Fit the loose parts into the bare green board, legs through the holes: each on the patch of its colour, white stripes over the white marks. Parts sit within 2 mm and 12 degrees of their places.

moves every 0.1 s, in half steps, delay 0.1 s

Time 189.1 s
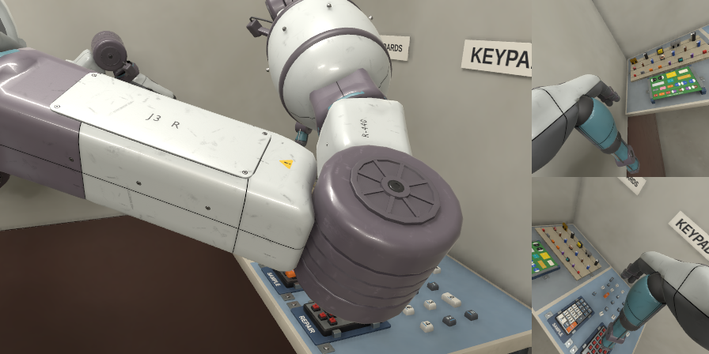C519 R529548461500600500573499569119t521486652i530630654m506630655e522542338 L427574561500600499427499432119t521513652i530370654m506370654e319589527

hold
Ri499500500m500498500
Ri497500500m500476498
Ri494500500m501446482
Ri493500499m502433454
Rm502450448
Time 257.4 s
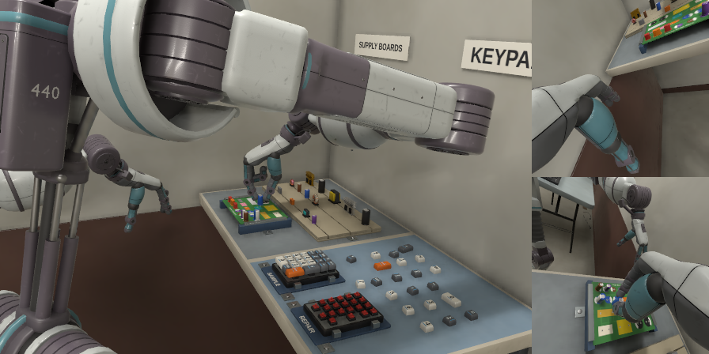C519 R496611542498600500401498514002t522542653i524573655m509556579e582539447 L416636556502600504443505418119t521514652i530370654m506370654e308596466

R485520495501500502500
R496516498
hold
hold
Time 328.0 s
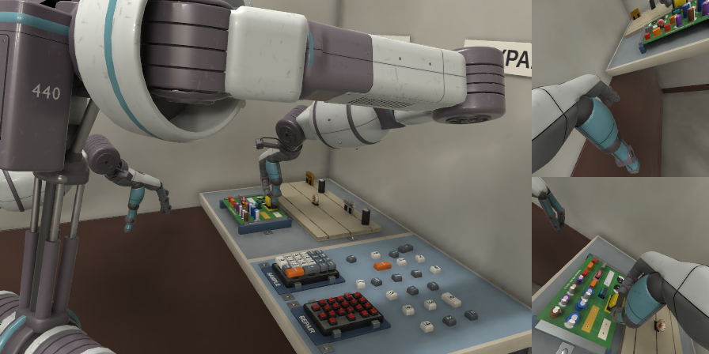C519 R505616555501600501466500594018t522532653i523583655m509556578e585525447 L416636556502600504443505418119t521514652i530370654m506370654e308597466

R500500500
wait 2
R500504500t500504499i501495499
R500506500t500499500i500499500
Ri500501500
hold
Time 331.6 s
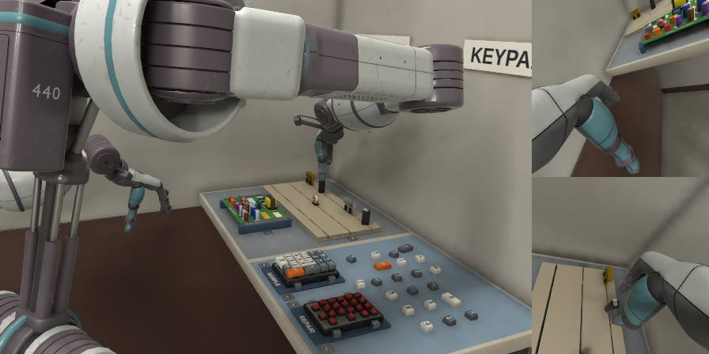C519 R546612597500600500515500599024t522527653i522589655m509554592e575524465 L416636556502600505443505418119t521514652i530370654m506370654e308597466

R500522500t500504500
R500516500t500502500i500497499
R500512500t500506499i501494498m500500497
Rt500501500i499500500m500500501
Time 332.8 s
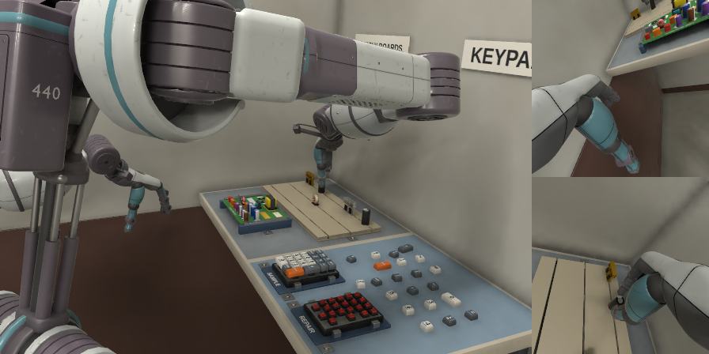C519 R545617597501600501515499599010t521536654i523579655m509554593e574527465 L416636556502600504443505418119t521514652i530370654m506370654e308597466

Rt500502499i500498499
Rt500505499i500496499m500500498
Rt500508498i501492498m500499496
Rt501509497i502490497
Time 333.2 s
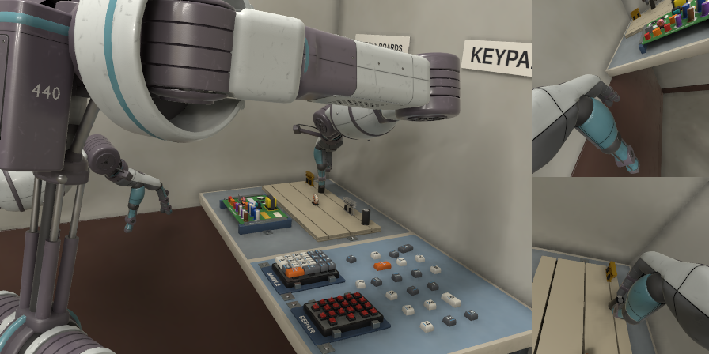C519 R545617597501600501515499599006t521539653i524576655m509554592e574528465 L416636556502600504443505418119t521514652i530370654m506370654e308597466

Rm500500496
R500496500t501510498i501490497m500500496
R499480498i501491498m500500496
R490462495m500500496e507474496
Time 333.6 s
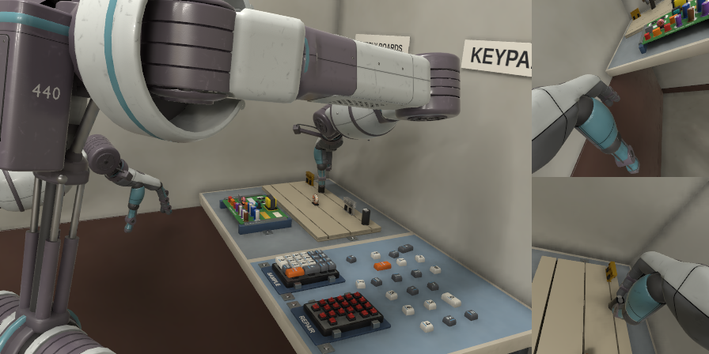C519 R545617597501600501515499599005t521539653i524575655m509554587e574528465 L416636556502600504443505418119t521514652i530370654m506370654e308597466

R464452483e509468492
R433452468m500500496e511472488
R410464457500498500500e511484488
R399476450m500500496e508492491
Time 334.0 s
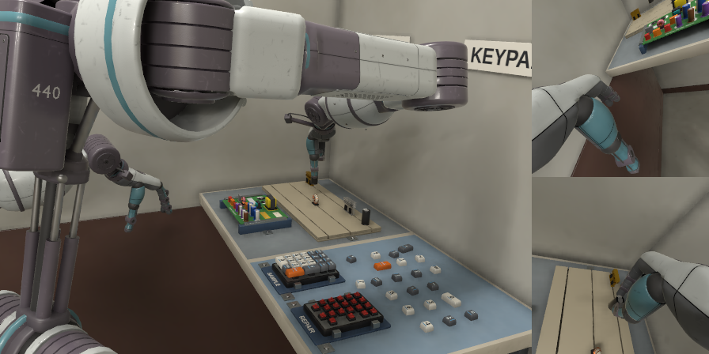C519 R537608592501600501515499599005t521540653i524575655m509554583e576523463 L416636556502600505443505418119t521514652i530370654m506370654e308596466

R395486448501500502500e503500497
R393490450501500502500e497506503
R394502451m500502499e494514508
R399508453500498500500e488518513
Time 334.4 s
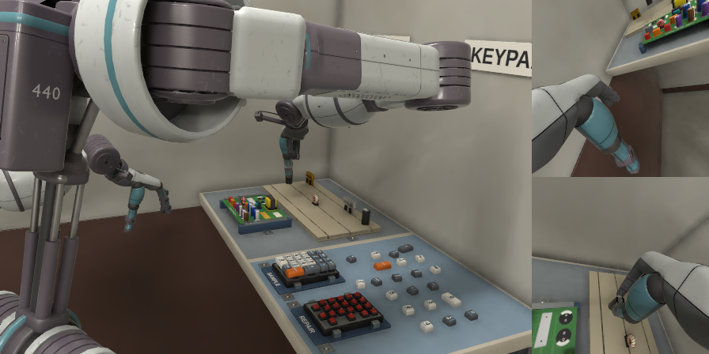C519 R516605582500600502515498599005t521540653i524575655m509554580e577522462 L416636556502600504443505418119t521514652i530370654m506370654e308597466

R411516458e488520513
R430522465e488522513
R455528478e489524509
R477528488e492520507
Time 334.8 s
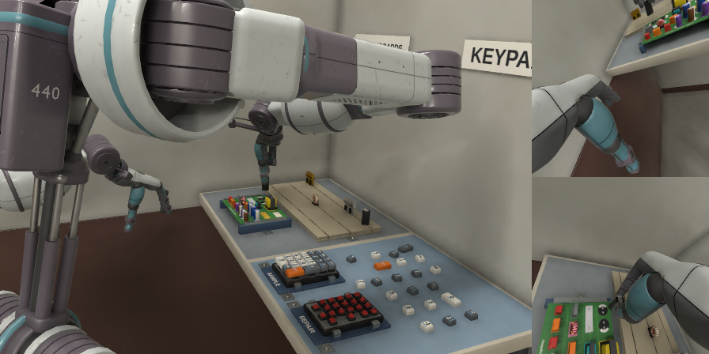C519 R499609574500600503514497599006t521540653i524575655m509556579e575526465 L416636556501600504443504418119t521514652i530370654m506370654e308597466

R492518497e496512501
Re500506500
R500500500501500502500
hold
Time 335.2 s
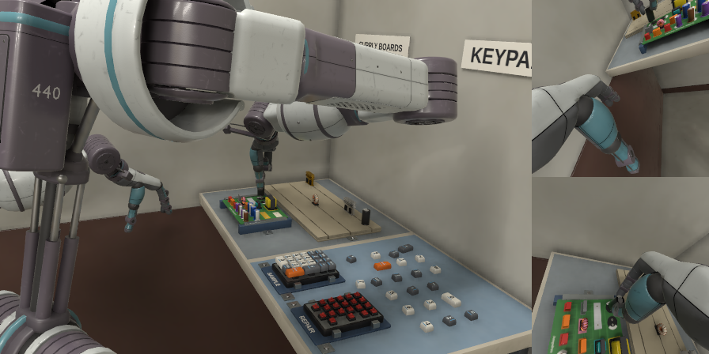C519 R497612573500600503514497599006t521540653i524575655m509556579e574530466 L416636556502600505443505418119t521514652i530370654m506370654e308597466

hold
R501502502500502500500
R500506500500506500500
R500508500
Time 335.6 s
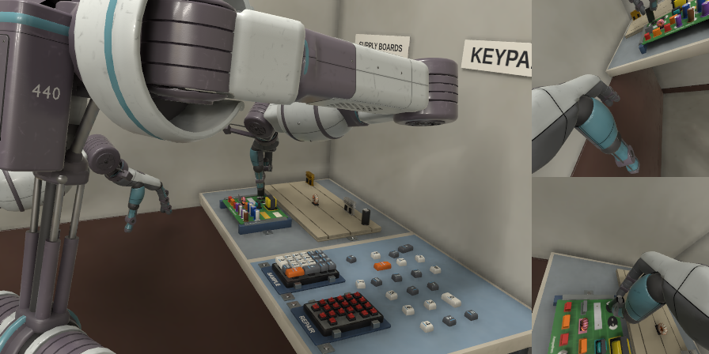C519 R497612573500600503515497599006t521540653i524575655m509556579e574530465 L416636556502600505443505418119t521514652i530370654m506370654e308597466

R500506500
R500506500
R499506498
hold
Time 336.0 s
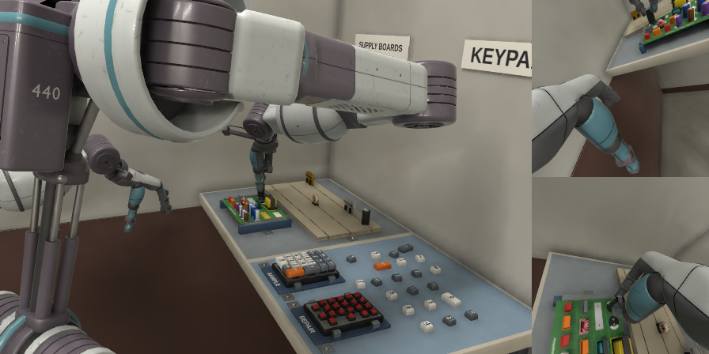C519 R497613573500600503517497598006t521540653i524575655m509556579e573531465 L416636556502600505443505418119t521514652i530370654m506370654e308597466

R500502500
hold
hold
R500504500t501504499i501495499
R500506500t501500500i500499500
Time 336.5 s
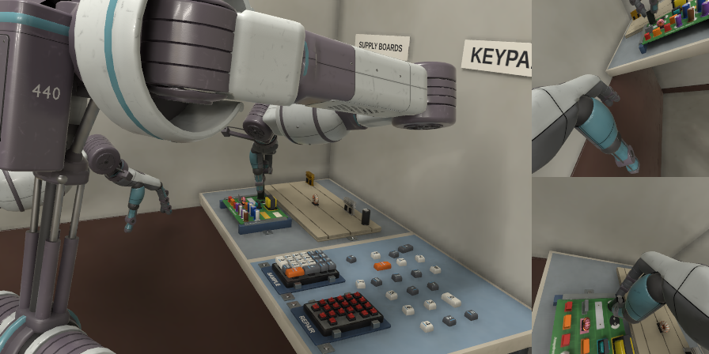C519 R497614573500600503517497598006t521540653i524576655m509556579e573532465 L416636556502600504443505418119t521514652i530370654m506370654e308597466

Rt500499500i500501500
Rt500499500
Rt500499500i500501500
Rt500499500i500501500
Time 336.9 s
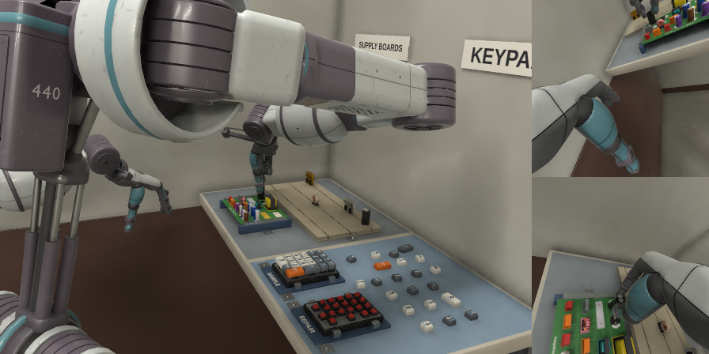C519 R497615573500600503517497598008t521538653i524577656m509556579e573532465 L416636556502600504443505418119t521514652i530370654m506370654e308597466

Rt500495500i499505500m500500501
Rt500495500i499506499m500501504
Ri499504499m500499508
R501498502t500499500m500496507
R503486500500502500500m500498507e501486502
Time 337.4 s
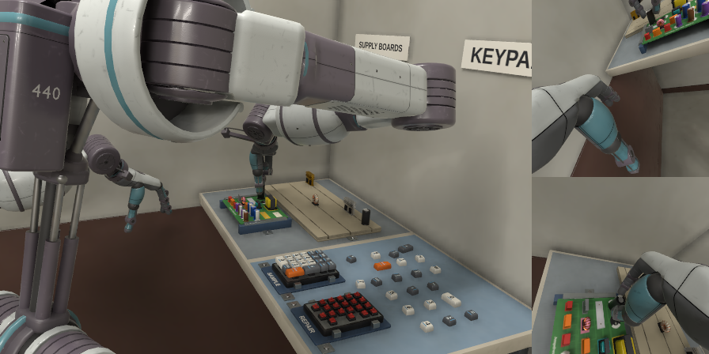C519 R497615573500600503517497598016t521533653i523583655m509556583e573532465 L416636556502600504443505418119t521514652i530370654m506370654e308597466

R510470499500506500500m500500506e506478498
R537460497501528504500e513484484
R570466492502554511500e519502470
R600476490506574516500m499500502e521516460
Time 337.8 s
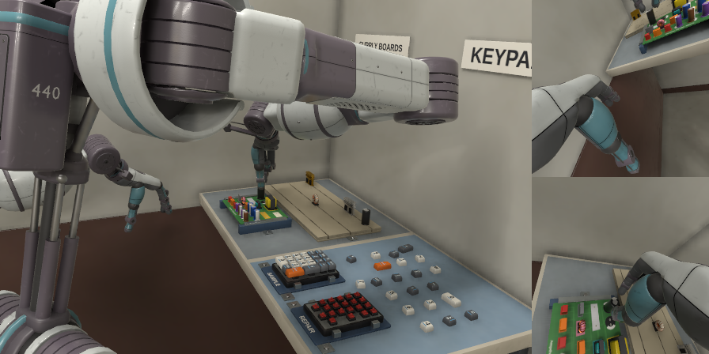C519 R500610573499600504524497597015t521533653i523583655m509554591e574529464 L416636556502600504443505418119t521514652i530370654m506370654e308596466

R611488488507584518500e518526463
R616500487510588515500m500500501e512532468
R611510488510588512500e505536475
R596520491511578509500e498536483
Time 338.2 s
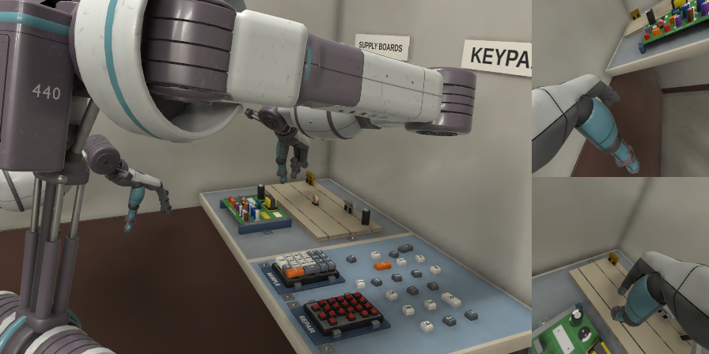C519 R521606571491599512572498570015t521533653i523583655m508554593e578534456 L416636556502600504443505418119t521514652i530370654m506370654e307597466

R579524493511564506500e495534491
R553532494507542502500e495530497
R529532496503524500500e493524501
R510520499
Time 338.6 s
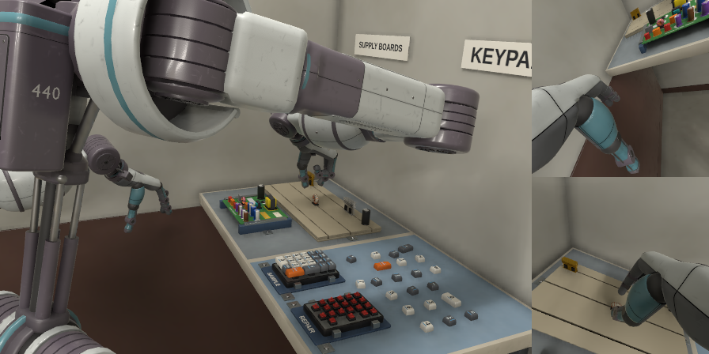C519 R537611570492597523595500532015t521533653i523583655m509554593e578541453 L416636556501600504443504418119t521514652i530370654m506370654e307597466

hold
R500504500
hold
hold
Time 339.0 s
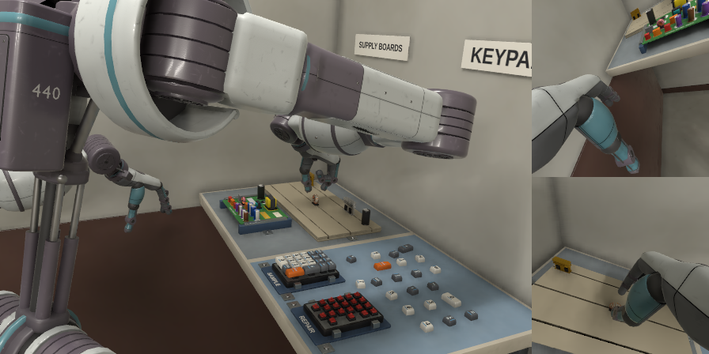C519 R538613570493597523596500528015t521533653i523583655m509554593e577542454 L416636556502600505443505418119t521514652i530370654m506370654e308597466

R500510500t500503500i500498500
R500520500502502499500i500499500
R500526500t501506499i501495499m500500498
R500522500t500501500i500498500m499500500
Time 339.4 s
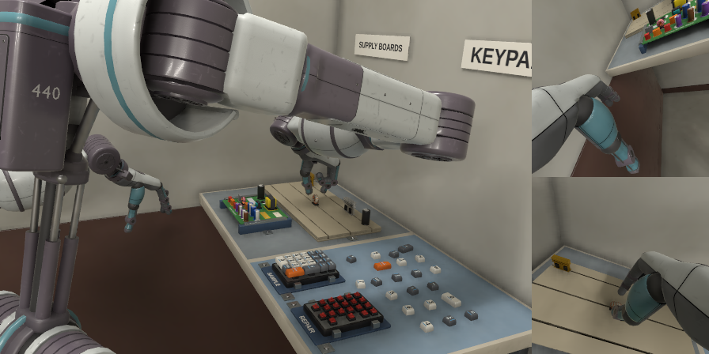C519 R538616570494597524596499528012t521536653i523582655m509554593e577543454 L416636556502600504443505418119t521514652i530370654m506370654e308597466

R500516500t500502499
R499514498t500504499i500497500m500500499
Rt500499500i500501500m500500501
Rt500502500i500498500m501500500
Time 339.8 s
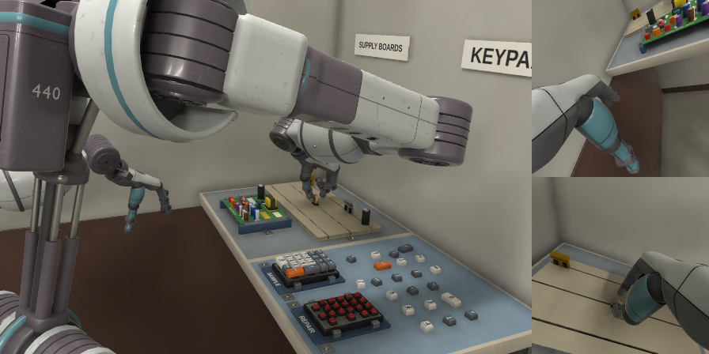C519 R538619570494597524596499527007t522539652i523578654m508554592e576546454 L416636556502600504443505418119t521514652i530370654m506370654e308597466

Rt500497501i500501501m500500501
hold
Ri500501500
R501502502t500503500i501496500
Rt500505500i501494500
R500502500t500505500
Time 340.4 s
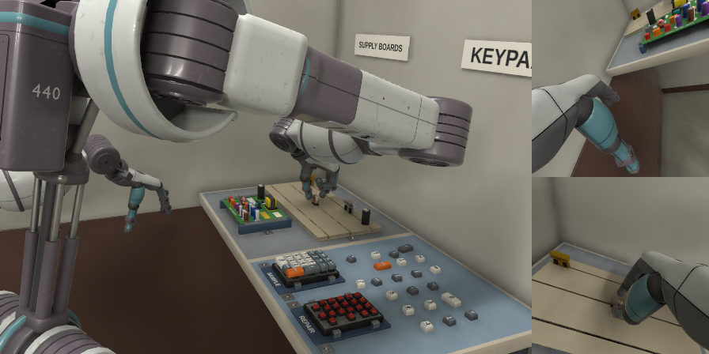C519 R538619570494597524596499527009t522537653i524579655m508554593e576546454 L416636556502600504443505418119t521514652i530370654m506370654e308597466

Rt499505500i500494500
Rt499505500i500494500
Rt500501499i500498499
Rt501504498i501495498m500500499
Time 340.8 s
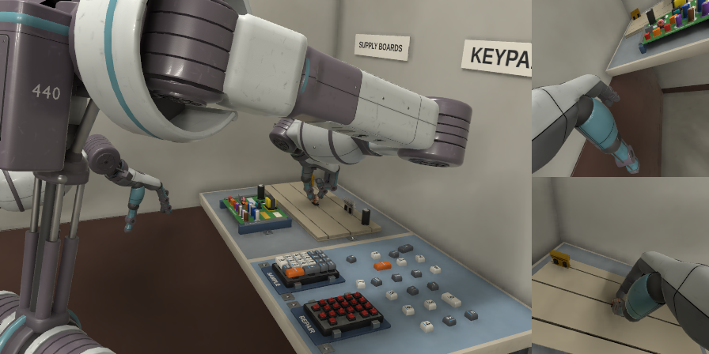C519 R538619570494597524596499527001t521542654i524573656m508554593e576546453 L416636556502600504443505418119t521514652i530370654m506370654e308597466

Rt501508497i501492497m500500496
Rt501510497i501490497
R500496500m500500496
R499482498m500500496e504484502
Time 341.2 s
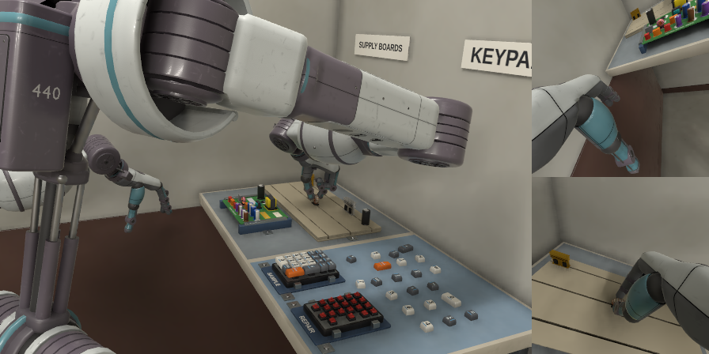C519 R538620570494597524596499527000t521543653i524571655m508554590e576546453 L416636556502600504443505418119t521514652i530370654m506370654e308597466

R492464494m500500496
R473450475m500500496
R451450452
R431460433500502500500m500500496e506494492
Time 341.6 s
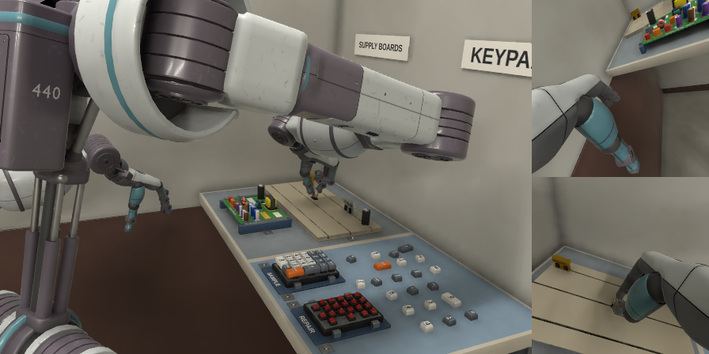C519 R536614568494597524596499527000t521543653i524571655m509554585e577543453 L416636556502600504443505418119t521514652i530370654m506370654e308597466

R421474423e502500496
R416494422497502500500m500500496e496512501
R419504425497502500500e491522502
R430516434498502501500m500501498e488528505
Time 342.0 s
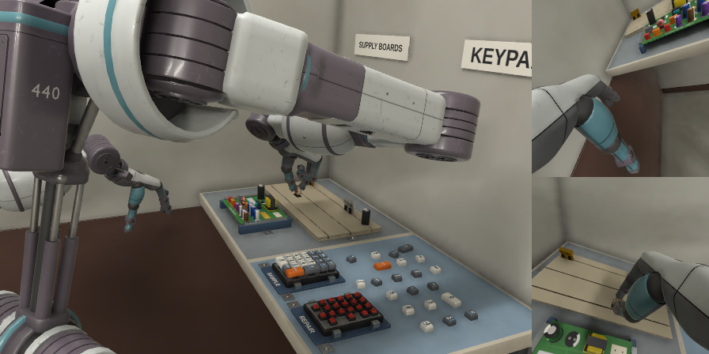C519 R522608554495597525596499526000t521543653i524571655m509554581e578543451 L416636556502600505443505418119t521514652i530370654m506370654e308597466

R444524445498502501500e487528503
R464532465e489526502
R483528483e491518502
R493520495
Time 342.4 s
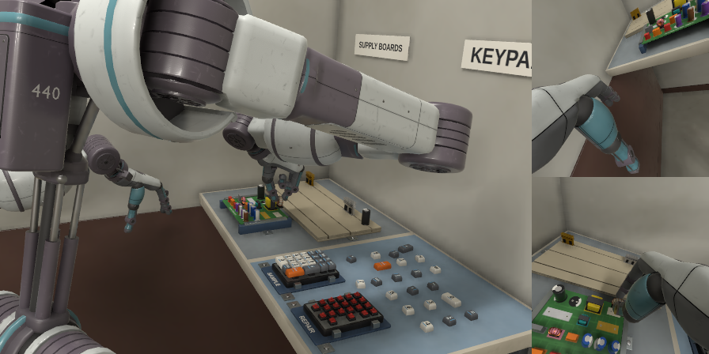C519 R510612543495597524597499525000t521543653i524571655m509555579e576549452 L416636556502600505443505418119t521514652i530370654m506370654e308597466

hold
hold
R499500498
hold
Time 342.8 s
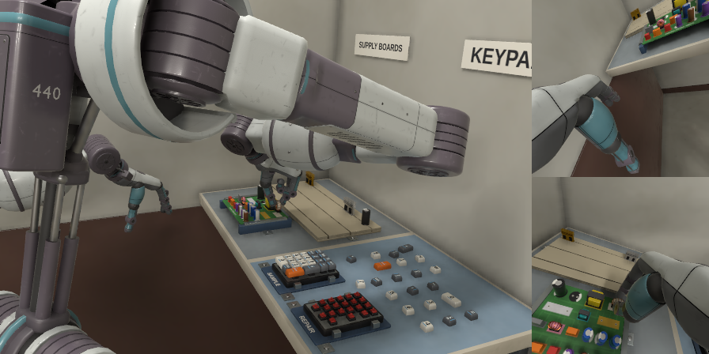C519 R510614542495597524597499525000t521543653i524571655m509555579e575550452 L416636556502600505443505418119t521514652i530370654m506370654e308597466

hold
R500504500500502500500
R500506500
R498506501500502500500
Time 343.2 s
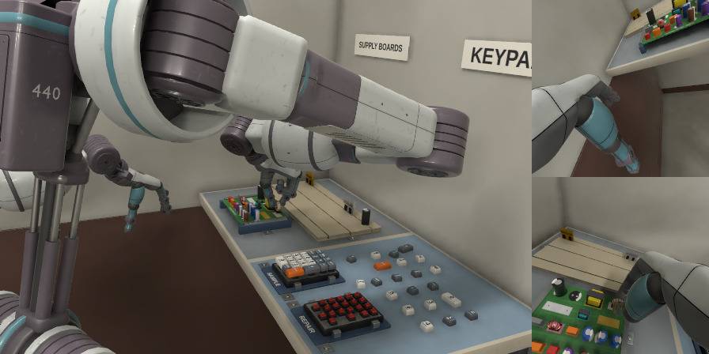C519 R509615542495597524597499524000t521543653i524571655m509555579e575550452 L416636556502600505443505418119t521514652i530370654m506370654e308597466

R500504503
R500506500
R502506499
hold
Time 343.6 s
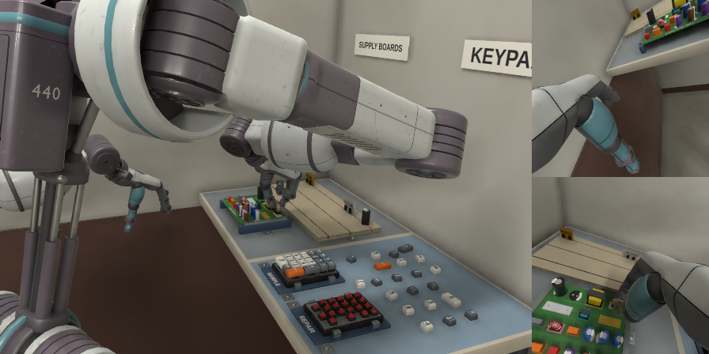C519 R509615542495597524597499524000t521543653i524571655m509555579e575551452 L416636556502600505443505418119t521514652i530370654m506370654e308597466

hold
R500500500
R500496500
R500496500
hold
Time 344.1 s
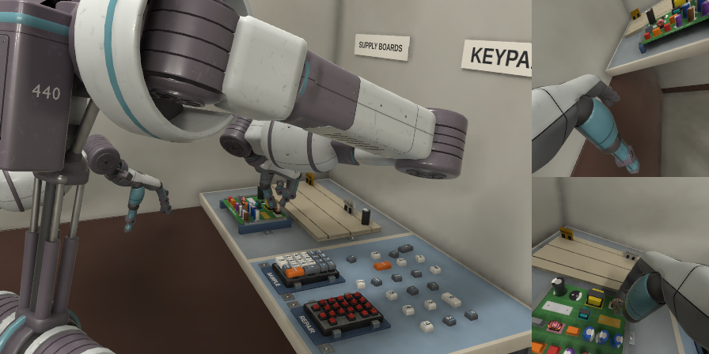C519 R509615542495597524597499524000t521543653i524571655m509555579e575551452 L416636556502600504443504418119t521514652i530370654m506370654e308597466

hold
hold
R501498502
hold
hold
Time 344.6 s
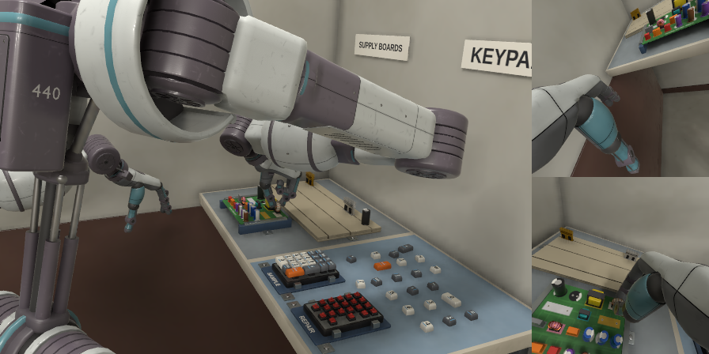C519 R509615542495597524597499524000t521543653i524571655m509555579e575551452 L416636556502600504443505418119t521514652i530370654m506370654e308597466

R500502500t502509498
R500504500
R500506500
hold
R500502500
